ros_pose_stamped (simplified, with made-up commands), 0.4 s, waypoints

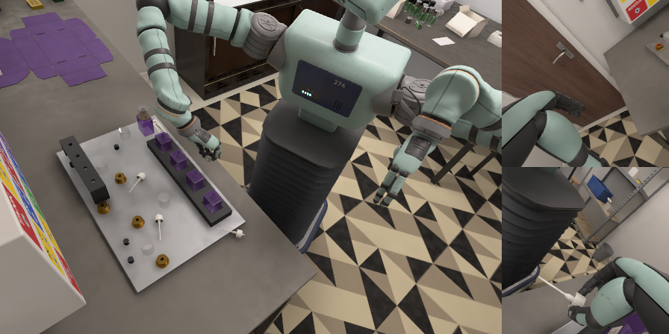R 390 -204 68, -6 -1 -100, -18 98 0, 7, tips 13 25 104, 14 53 105, 5 37 57. L 413 227 311, 0 0 -100, -100 0 0, 81, tips 13 10 103, 18 -89 104, 3 -90 105. Base. Camera 905 119 784, -60 -22 -77, -49 86 14
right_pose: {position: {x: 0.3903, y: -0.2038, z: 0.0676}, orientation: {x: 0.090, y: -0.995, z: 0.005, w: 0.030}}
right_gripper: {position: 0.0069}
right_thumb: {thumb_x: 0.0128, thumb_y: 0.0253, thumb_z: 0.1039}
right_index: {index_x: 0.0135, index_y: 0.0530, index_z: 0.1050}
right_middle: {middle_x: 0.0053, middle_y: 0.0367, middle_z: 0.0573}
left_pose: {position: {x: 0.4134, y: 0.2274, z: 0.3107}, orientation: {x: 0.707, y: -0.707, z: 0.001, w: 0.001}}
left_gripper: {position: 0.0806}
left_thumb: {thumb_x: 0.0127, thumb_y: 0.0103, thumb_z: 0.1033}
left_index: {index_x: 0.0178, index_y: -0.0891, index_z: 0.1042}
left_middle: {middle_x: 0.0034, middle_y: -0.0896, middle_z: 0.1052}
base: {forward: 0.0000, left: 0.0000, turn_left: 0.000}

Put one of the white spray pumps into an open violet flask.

right_pose: {position: {x: 0.4014, y: -0.1949, z: 0.0931}, orientation: {x: 0.130, y: -0.964, z: -0.033, w: -0.230}}
right_gripper: {position: 0.0000}
right_thumb: {thumb_x: 0.0133, thumb_y: 0.0342, thumb_z: 0.1016}
right_index: {index_x: 0.0149, index_y: 0.0432, index_z: 0.1019}
right_middle: {middle_x: 0.0053, middle_y: 0.0367, middle_z: 0.0540}
left_pose: {position: {x: 0.4131, y: 0.2273, z: 0.3108}, orientation: {x: 0.707, y: -0.707, z: 0.001, w: 0.000}}
base: {forward: 0.0001, left: 0.0001, turn_left: 0.000}
